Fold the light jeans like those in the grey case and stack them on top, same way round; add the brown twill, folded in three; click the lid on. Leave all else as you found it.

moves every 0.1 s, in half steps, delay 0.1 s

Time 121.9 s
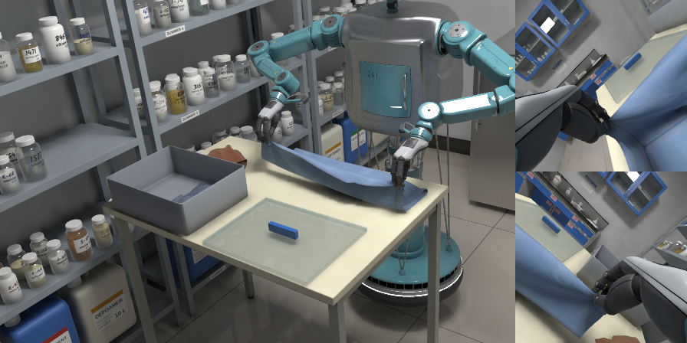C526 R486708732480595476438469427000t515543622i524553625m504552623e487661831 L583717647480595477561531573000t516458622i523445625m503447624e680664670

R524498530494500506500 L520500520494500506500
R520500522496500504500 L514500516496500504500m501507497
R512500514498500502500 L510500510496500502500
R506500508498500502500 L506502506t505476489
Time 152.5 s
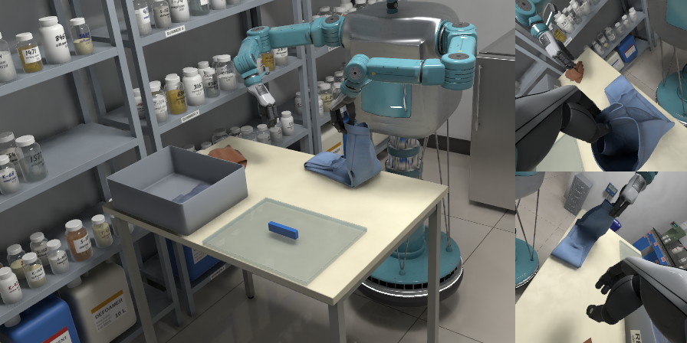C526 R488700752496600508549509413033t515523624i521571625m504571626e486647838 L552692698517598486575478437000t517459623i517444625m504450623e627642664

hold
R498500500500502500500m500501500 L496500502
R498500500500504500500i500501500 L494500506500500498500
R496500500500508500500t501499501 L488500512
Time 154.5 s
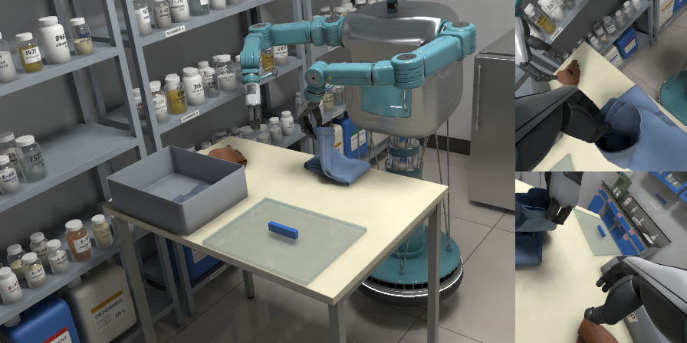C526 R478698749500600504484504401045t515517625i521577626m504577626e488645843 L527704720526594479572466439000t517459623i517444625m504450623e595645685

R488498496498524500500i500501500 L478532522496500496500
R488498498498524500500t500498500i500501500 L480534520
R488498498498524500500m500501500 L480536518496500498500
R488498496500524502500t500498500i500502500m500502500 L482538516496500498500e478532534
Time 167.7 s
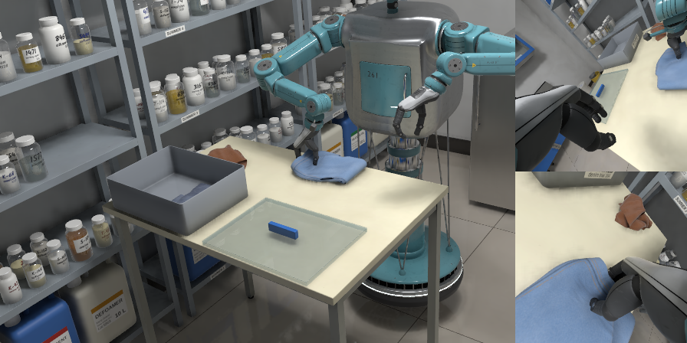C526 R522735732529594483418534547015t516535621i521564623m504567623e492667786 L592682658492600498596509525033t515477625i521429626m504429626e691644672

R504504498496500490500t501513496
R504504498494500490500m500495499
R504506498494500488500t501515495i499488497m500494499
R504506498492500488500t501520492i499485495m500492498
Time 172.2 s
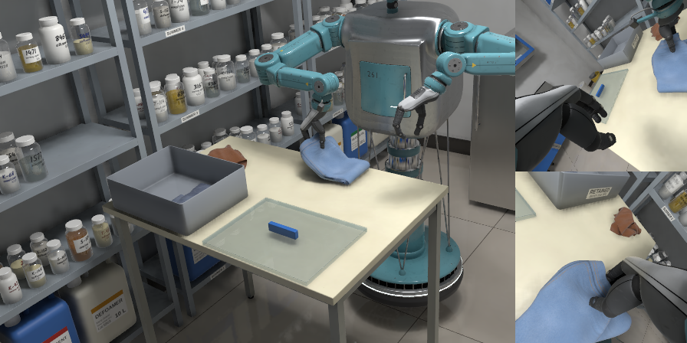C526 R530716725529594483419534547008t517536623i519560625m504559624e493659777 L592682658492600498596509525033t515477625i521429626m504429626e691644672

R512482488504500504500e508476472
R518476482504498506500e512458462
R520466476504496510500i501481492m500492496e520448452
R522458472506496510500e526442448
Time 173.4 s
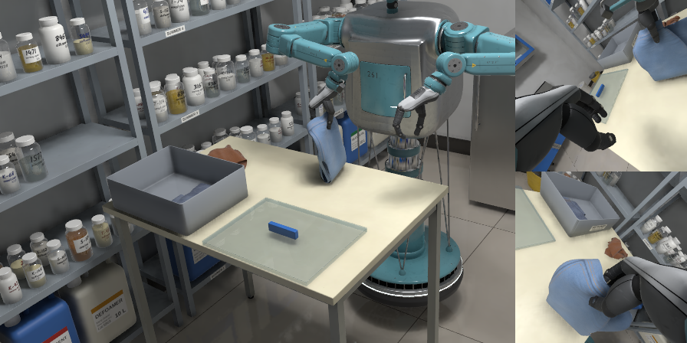C526 R535692712513599495409514538008t518536623i523559625m504559624e506628758 L592682658492600498596509525033t515477625i521429626m504429626e690645672

R484448476502480508500e522440502
R482450478502478508500e518448506
R478456484502478506500e508456514
R472462488500478504500
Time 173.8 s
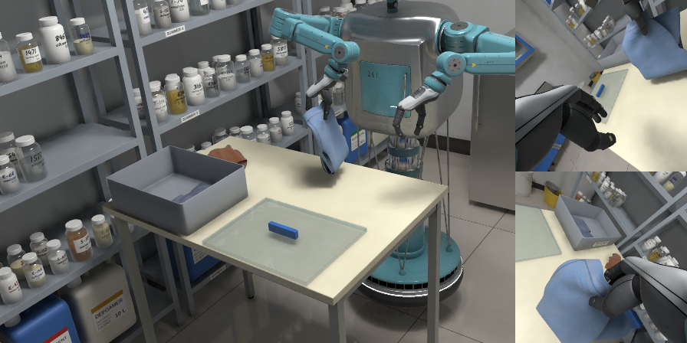C526 R532681707508600498403508524008t518537623i523560625m504559624e511615759 L592682658492600497596509525033t515477625i521429626m504429626e691644672

R466462490500476504500
R466466494500476504500
R464468498500476504500
R462470500500476504500
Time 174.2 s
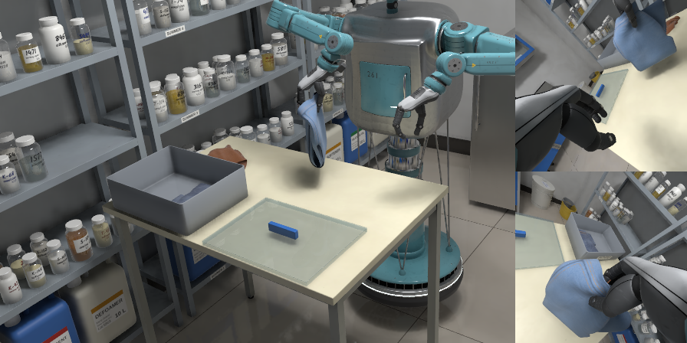C526 R525674705505600500400505508008t518537623i523559625m504559624e509610763 L592682658492600498596509525033t515477625i521429626m504429626e691645672

R460472500500476504500
R460474502498478504500
R458476502498478502500
R458478502500476502500
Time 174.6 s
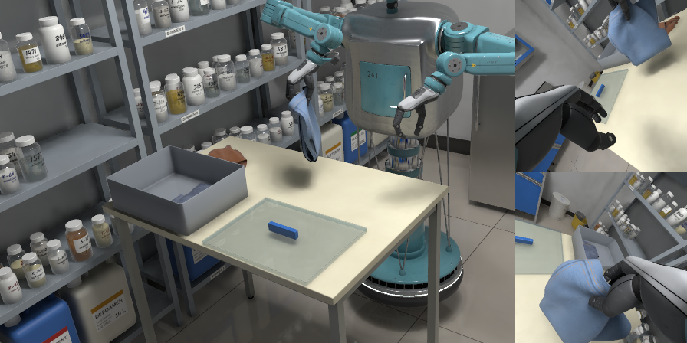C526 R516667705502600500401502489007t519537623i523559625m504559624e503608772 L592682658492600498596509525033t515477625i521429626m504429626e691645672

R460480502500476502500
R460480502498476504500
R460482502498476504500
R462484500500476502500
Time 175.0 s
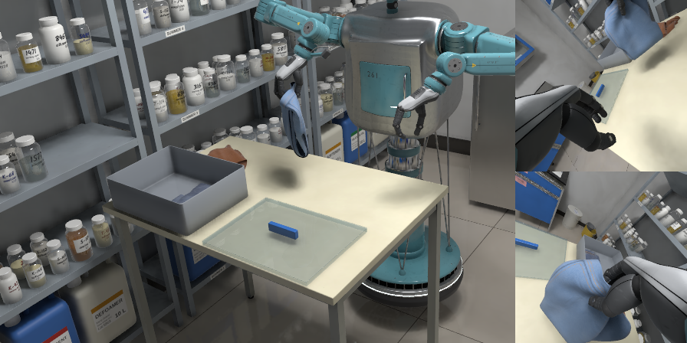C526 R508664706501600500404501473007t519537623i523559625m504559624e499608777 L592682658492600498596509525033t515477625i521429626m504429626e691645672

R462486498500478502500
R462486498498478502500
R462486498498476502500
R464486500498476502500
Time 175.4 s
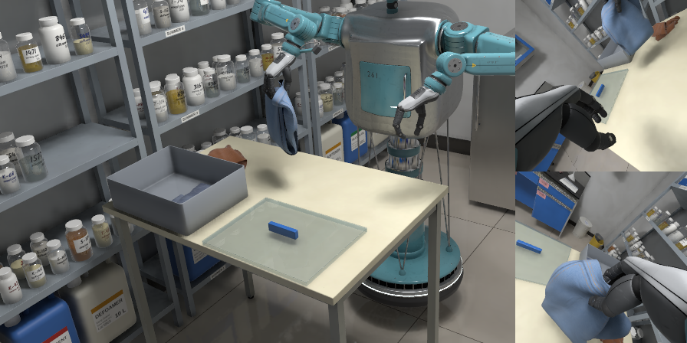C526 R500661705499600500409499458007t519537623i523559625m504559624e495609784 L592682658492600498596509525033t515477625i521429626m504429626e691645672

R462486500498476502500
R462488498498476502500
R462488498498478502500
R464488498498478502500
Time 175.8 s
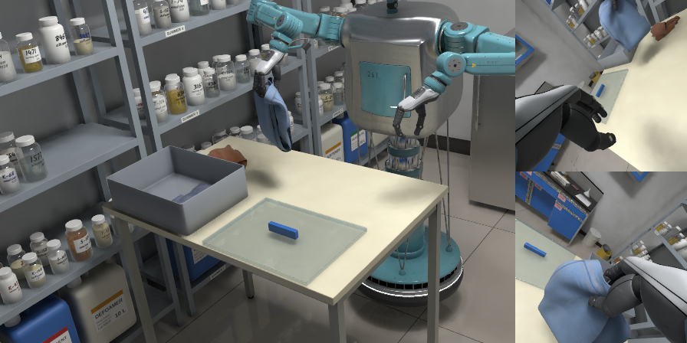C526 R492658705498600498418497442007t519537623i523560625m504558624e492611791 L592682658492600498596509525033t515477625i521429626m504429626e691645672

R462488500498476502500
R462490500498476502500
R462492500498476502500
R462492498498476502500m501492497
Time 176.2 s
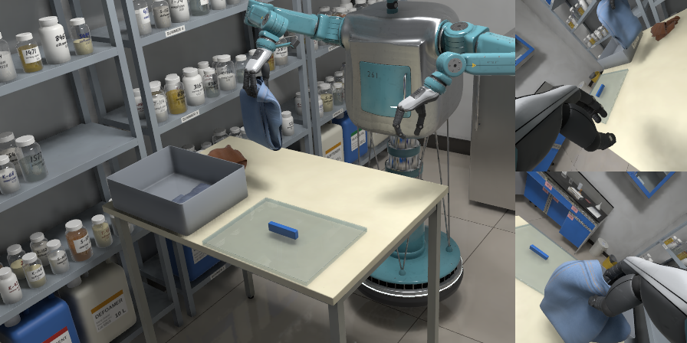C526 R484656704497600497429495429007t519537623i523559625m504558624e489614796 L592682658492600498596509525033t515477625i521429626m504429626e691645672

R462494498498476502500
R464494500498478502500
R470496500498480502500t499527488
R474496500498484500500
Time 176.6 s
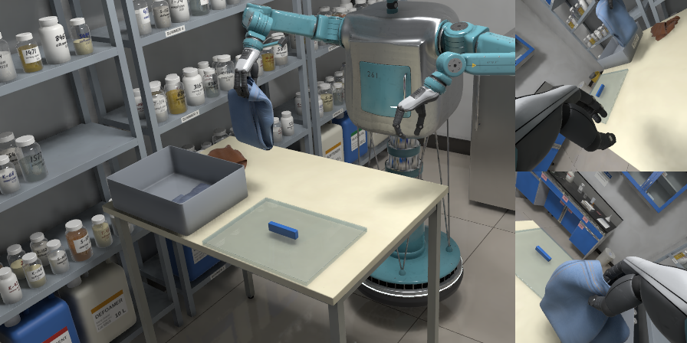C526 R476655704496600495442494419007t520537624i523559625m504558624e487617799 L592682658492600498596509525033t515477625i521429626m504429626e691645672

R484498500498490500500i497481492
R492500500500494500500m501492496
R496500500
R498498498500498500500i498480492
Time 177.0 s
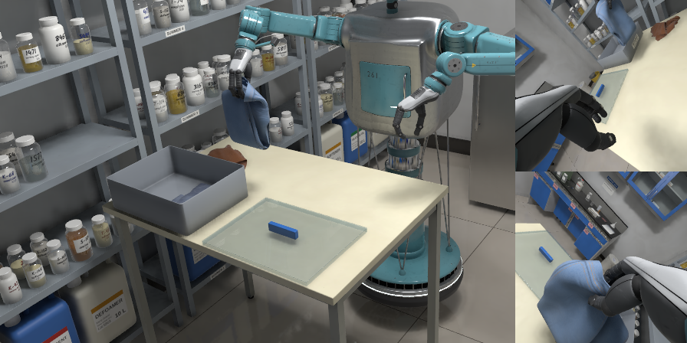C526 R472655704496600494449493414007t520537624i522560625m504558624e486619800 L592682658492600498596509525033t515477625i521429626m504429626e691645672

hold
hold
hold
hold
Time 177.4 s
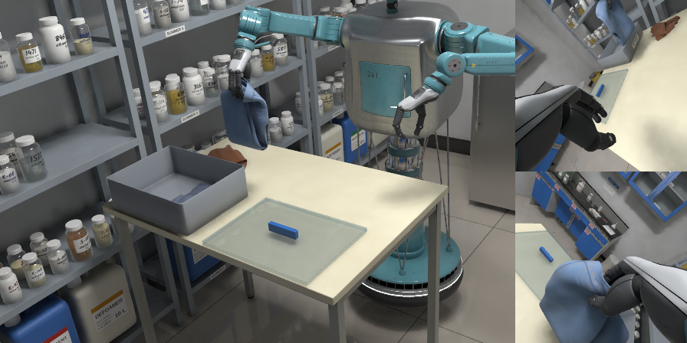C526 R471655704497600494450493414007t520537624i521560625m505557624e486619800 L592682658492600498596509525033t515477625i521429626m504429626e691645672

hold
hold
hold
hold
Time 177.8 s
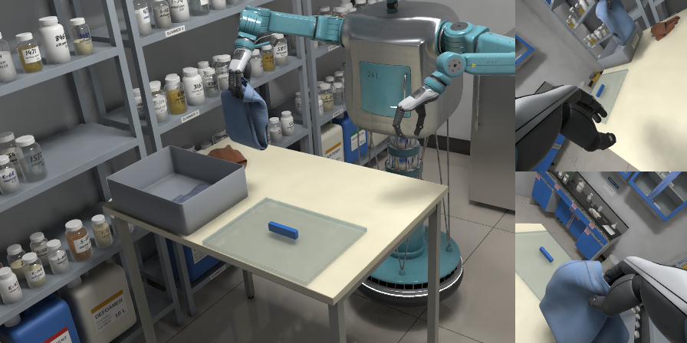C526 R471655704497600494450493414007t520537624i521560625m505557624e486619800 L592682658492600498596509525033t515477625i521429626m504429626e691645672

hold
hold
hold
hold
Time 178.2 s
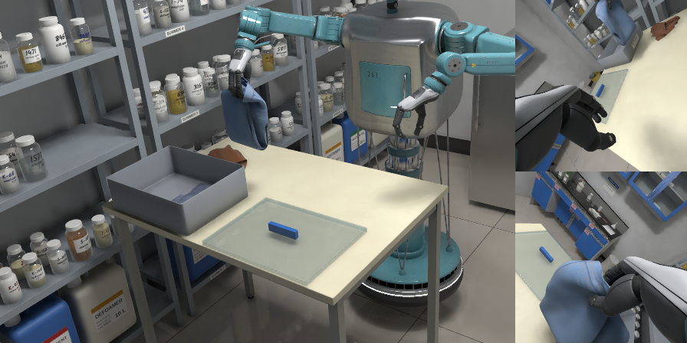C526 R471655704497600494450493414007t520537624i521560625m505557624e486619800 L592682658492600498596509525033t515477625i521429626m504429626e691645672

hold
hold
hold
hold
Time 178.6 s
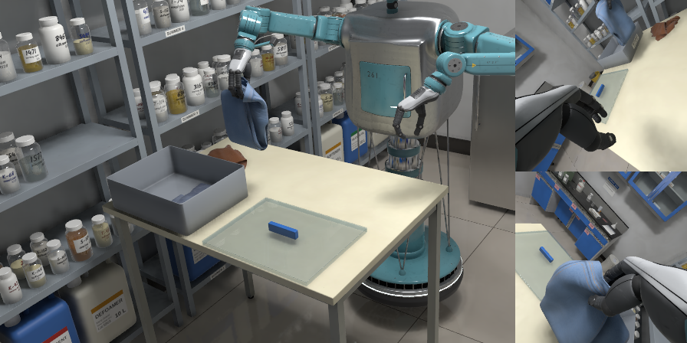C526 R471655704497600494450493414007t520537624i521560625m505557624e486619800 L592682658492600498596509525033t515477625i521429626m504429626e691645672

hold
hold
hold
hold
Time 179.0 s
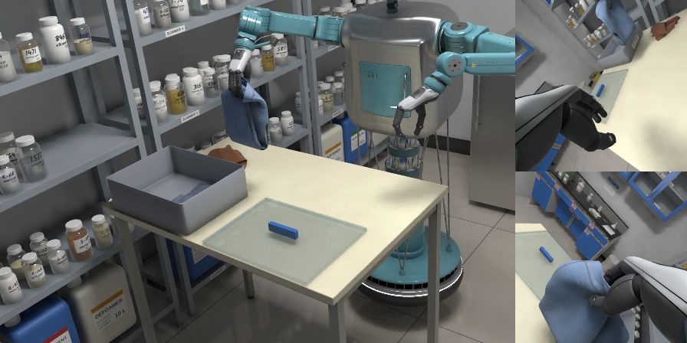C526 R471655704497600494450493414007t520537624i521560625m505557624e486619800 L592682658492600498596509525033t515477625i521429626m504429626e691645672

hold
hold
hold
hold
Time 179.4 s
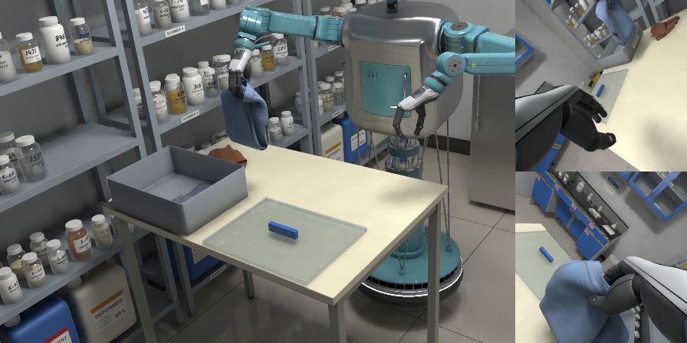C526 R471655704497600494450493414007t520537624i521560625m505557624e486619800 L592682658492600498596509525033t515477625i521429626m504429626e691645672

hold
hold
hold
hold
hold
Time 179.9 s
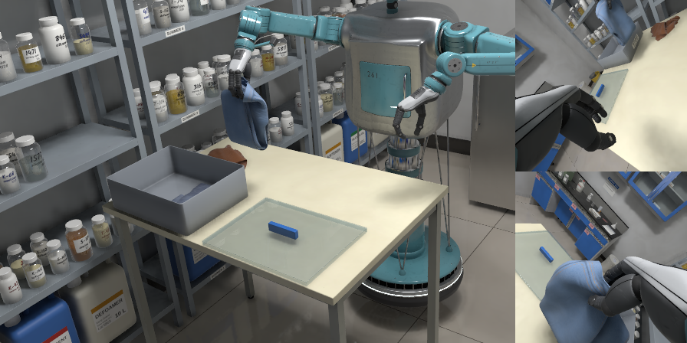C526 R471655704497600494450493414007t520537624i521560625m505557624e486619800 L592682658492600498596509525033t515477625i521429626m504429626e691645672

hold
hold
B501499500
B507492500
B517480500
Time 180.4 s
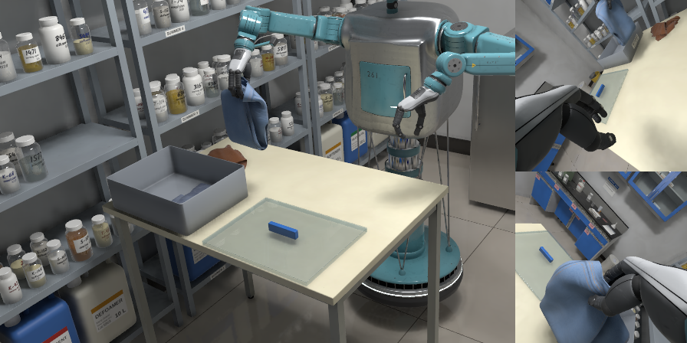C526 R470654703496600494450493414007t520537624i521560625m505557624e485619800 L591682658491600498596509525033t515477625i521429626m504429626e689644672

B527469500
B533462500
B534460500
B530464501
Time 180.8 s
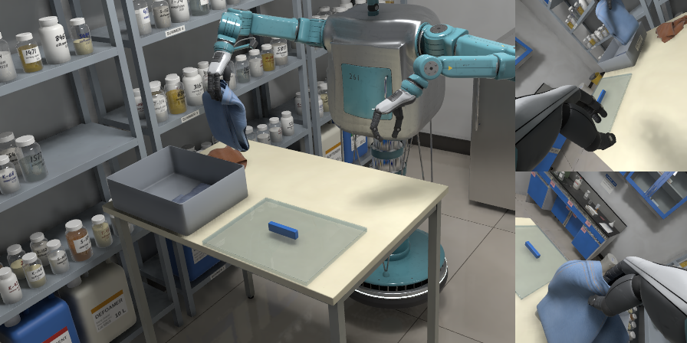C526 R452655703497600494450493414007t520537624i521560625m505557624e470619800 L572683658492600498596509525033t515477625i521429626m504429626e674645672

B523473501
B513485500
hold
hold
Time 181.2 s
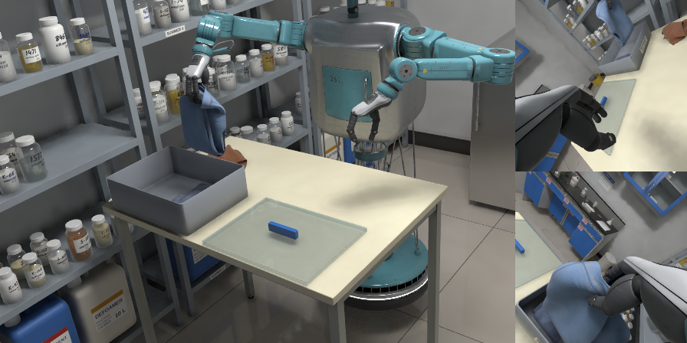C526 R438655703497600494450493414007t520537624i521560625m505557624e454619799 L559683657492600498596508526033t515477625i521429626m504429626e658645671

R506496502
hold
hold
hold
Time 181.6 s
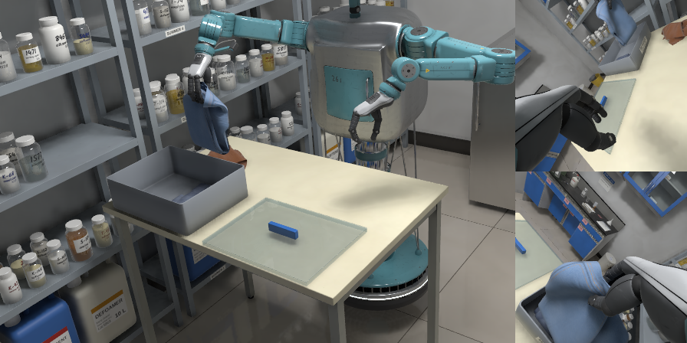C526 R439655703497600494450493414007t520537624i521560625m505557624e454619799 L560682657492600498596509526033t515477625i521429626m504429626e659644671

hold
hold
hold
hold
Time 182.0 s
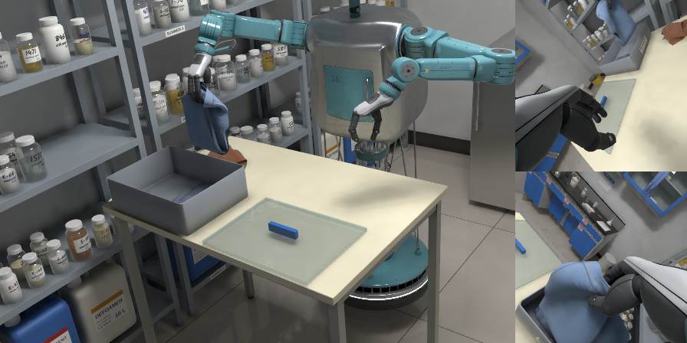C526 R439655703497600494450493414007t520537624i521560625m505557624e454619799 L560682657492600498596509526033t515477625i521429626m504429626e659645671

hold
hold
hold
hold
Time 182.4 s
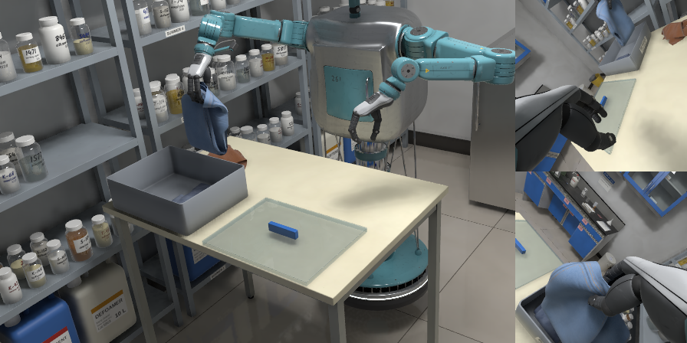C526 R439655703497600494450493414007t520537624i521560625m505557624e454619799 L560682657492600498596509526033t515477625i521429626m504429626e659645671

hold
hold
hold
hold
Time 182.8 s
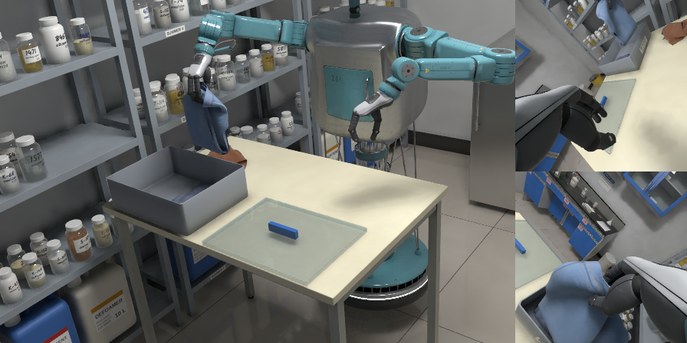C526 R439655703497600494450493414007t520537624i521560625m505557624e454619799 L560682657492600498596509526033t515477625i521429626m504429626e659645671

hold
hold
hold
hold
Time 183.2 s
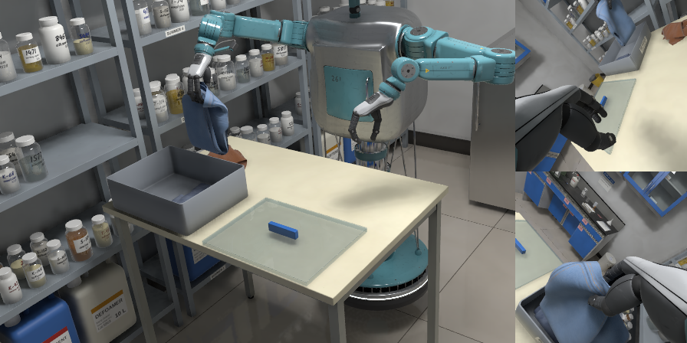C526 R439655703497600494450493414007t520537624i521560625m505557624e454619799 L560682657492600498596509526033t515477625i521429626m504429626e659645671

hold
hold
hold
hold
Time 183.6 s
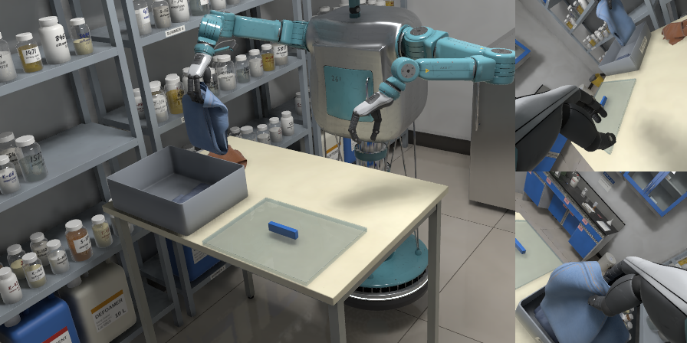C526 R439655703497600494450493414007t520537624i521560625m505557624e454619799 L560682657492600498596509526033t515477625i521429626m504429626e659645671

hold
hold
hold
hold
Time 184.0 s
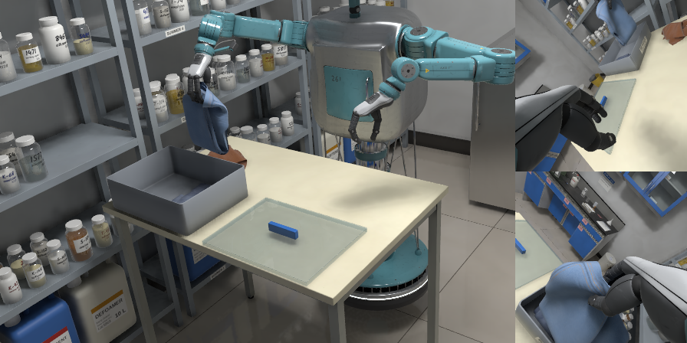C526 R439655703497600494450493414007t520537624i521560625m505557624e454619799 L560682657492600498596509526033t515477625i521429626m504429626e659645671

hold
hold
hold
hold
